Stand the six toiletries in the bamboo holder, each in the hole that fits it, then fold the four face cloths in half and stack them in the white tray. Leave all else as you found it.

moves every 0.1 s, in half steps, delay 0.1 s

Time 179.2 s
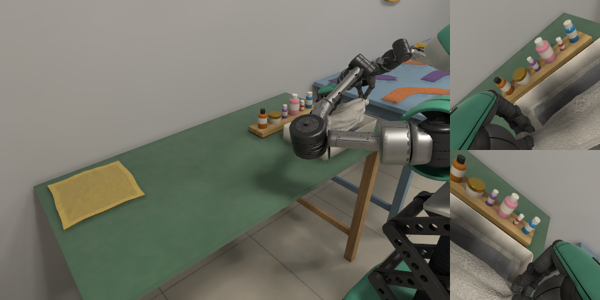C532 R628630553500600500440500580000t516533624i524547625m506547625r490543556l478541551e723609548 L586630520500600500560500420000t515454622i521441627m506438623r490457556l478458551e548608437

R499534504 L497534503
R495532509 L491532508
R491530514 L488530513
R488528519 L486528519
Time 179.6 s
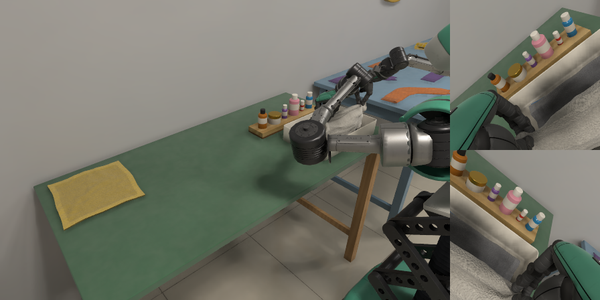C532 R628636554500600500440500580000t516533624i524547625m506547625r490543556l478541551e725611547 L586636520500600500560500420000t515454622i521441627m506438623r490457556l478458551e548611436

R485526522 L483524520
R485524522 L481522521
R485522522 L481522521
R484520524 L483522522e501500503
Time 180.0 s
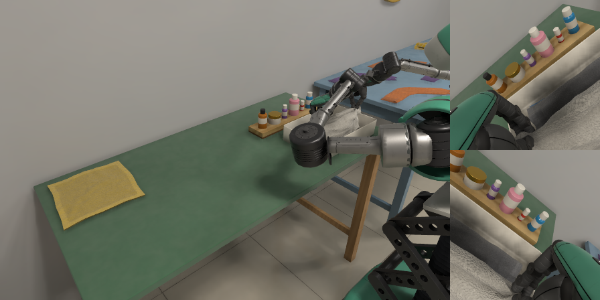C532 R624642559500600500440500580000t516533624i524547625m506547625r490543556l478541551e723614547 L582642525500600500560500420000t515454622i521441627m506438623r490457556l478458551e549613436

R484522524 L483522522
R484522524 L480520523
R483522522 L481522521
R483522522 L481522521
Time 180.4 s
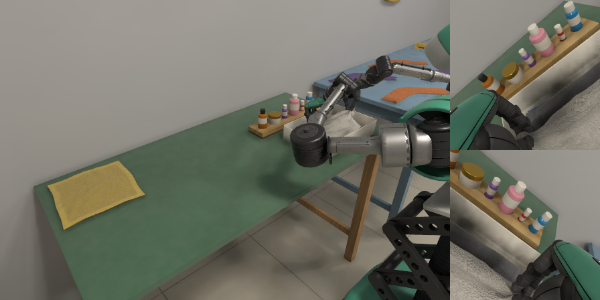C532 R620647564500600500440500580000t516533624i524547625m506547625r490543556l478541551e720616547 L578647530500600500560500420000t515454622i521441627m506438623r490457556l478458551e550614437

R484522524 L480522523
R484522524 L480520523
R485522522e487502502 L481520521
R485522522 L481522521
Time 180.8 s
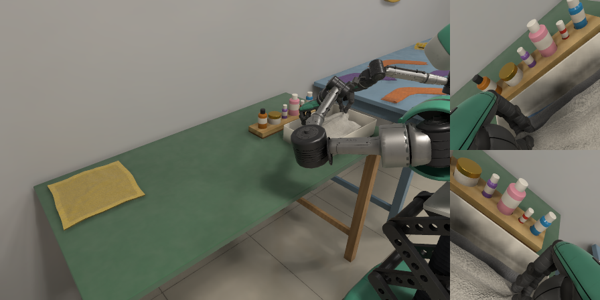C532 R617651568500600500440500580000t516533624i524547625m506547625r490543556l478541551e717618548 L575651534500600500560500420000t515454622i521441627m506438623r490457556l478458551e551616439

R487518521 L484520518
R488516517 L487516515
R492512512 L490512512
R495508509 L491508508
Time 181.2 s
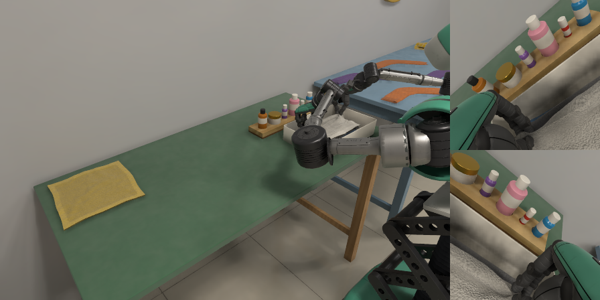C532 R613655572500600500440500580000t516533624i524547625m506547625r490543556l478541551e714619548 L571655538500600500560500420000t515454622i521441627m506438623r490457556l478458551e552617440

R498504506 L495504503
hold
L498500499
hold
R502500501t503535484 Lt505472485
Rt502526490i497492496m499492494r500499502l500499501 L496498501t503483491i500515494m500505498r500501502l500501501
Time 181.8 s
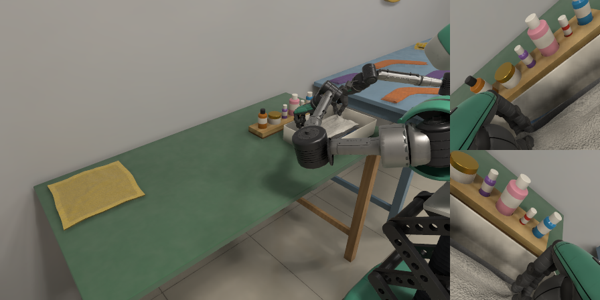C532 R613656573499600500440500580000t516533624i524547625m506547625r490543556l478541551e713619548 L571656539500600500560500420000t515454622i521441627m506438623r490457556l478458551e552617440

R499500502t500507497i501509501m500509499r500498505l501499503 L495498503t501504499i502501498m500498501r500502505l501503503
R499498502t499493500i500518501m501521501r500496507l501498507 L494496505t500519502i501491499m500494502r500504507l501502505
R499494502t499487501i500521500m501522501r500498507 L496494505t499522502i500489499m500493502r500502507
R500492500t500485502i499517500 L498492506t499521502i500489500l500501503
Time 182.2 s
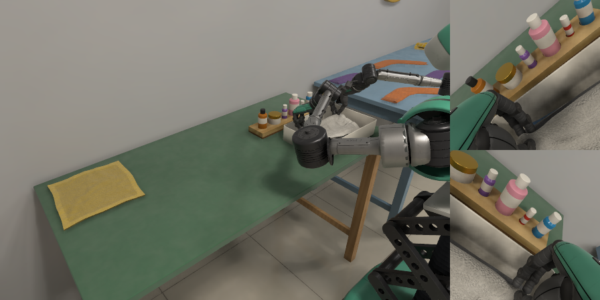C532 R613656573500600500440500580001t515538622i524554625m506554624r490541560l479540554e713619548 L570656540500600500560500420007t515460622i524440625m506435624r490459560l479460554e552617441

R500492500t500493501i500508500m500505500r500501503l500500502 L499492504t500508501i500496500r500499503l500500502
R498492499t500498500i500502500r500500502l500500502 L497494503t500501500r500500502l500500502
R497492501i500499500 L497494503l500500502
R498492499 L499492502
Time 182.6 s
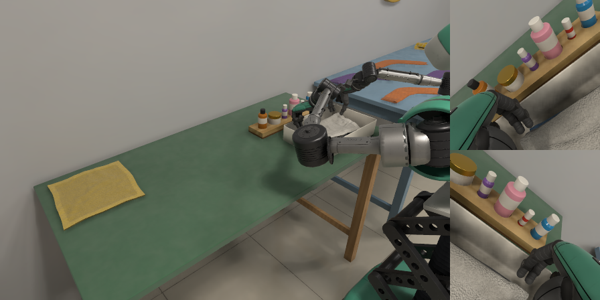C532 R613655573500600500440500580031t515524624i524570625m507569626r490540566l479539559e713619548 L569655541500600500560500420031t515477625i524430625m506430625r490460566l478460558e552617441

R500492500 L500490500l500500501
R501494498
Ll501500501
hold
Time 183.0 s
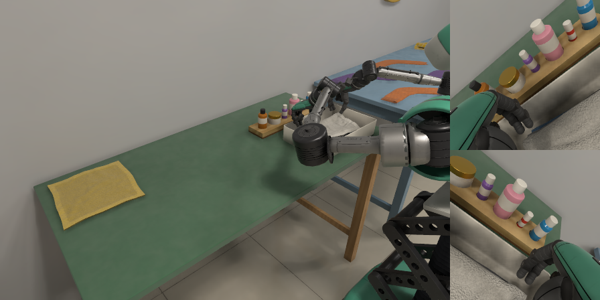C532 R613653573500600500440500580030t515524624i524569625m507569626r490540566l479539560e713618548 L569653541500600500560500420031t515476624i524430625m506430625r490460566l478461559e552616442

hold
R500488500 L500486500
R500474500 L501474498
R501458498 L503458499
R503448497 L503450497e496472505
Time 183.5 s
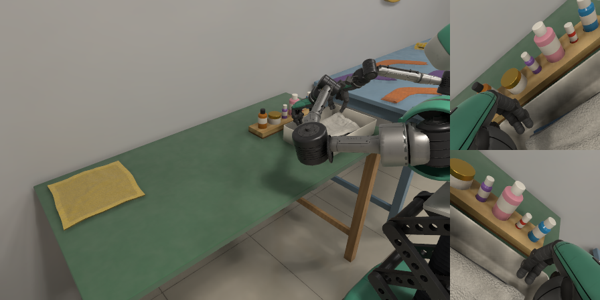C532 R613652573500600500440500580030t515524624i524569625m506569626r490540566l479539560e712618549 L569652541500600500560500420031t515476624i524430625m506430625r490460566l479461560e552615442

R507444492 L507444492
R510446487 L508446488
R511446485 L511448485
R513446485 L513446485
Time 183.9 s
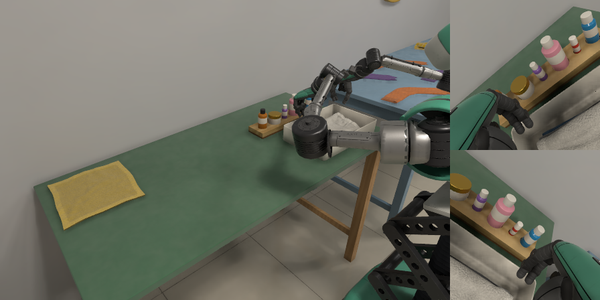C532 R614640572499600500440499580030t515524624i524569625m506569626r490540566l479539560e712614549 L570640539500600500560500420031t515476624i524430625m506430625r490460566l479461560e551610443

R514446483 L511446485
R512450483 L513448485
R510454487e499478504 L511456485
R508462488498500499500e499480504 L510462488
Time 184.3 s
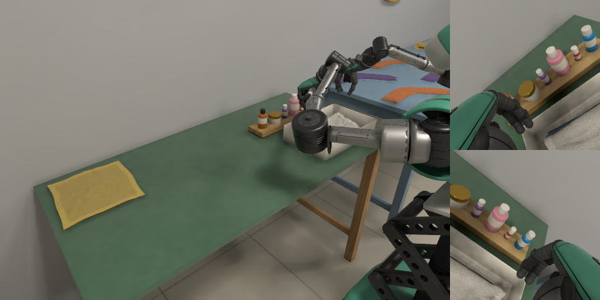C532 R616629569500600500440499580030t515524624i524569625m506569626r490540566l479539560e712611550 L573629536500600500560500420031t515476624i524430625m506430625r490460566l479461560e551606443

R507472492 L507472492
R504480493 L504480493
R503488497
L501496498
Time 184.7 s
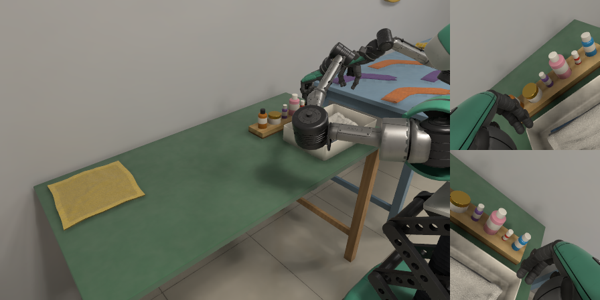C532 R618623567500600500440500580030t515524624i524569625m506569626r490540566l479539560e712608551 L575622534500600500560500420031t515476624i524430625m506430625r490460566l479461560e551604443

hold
hold
hold
B501503500
B501509500
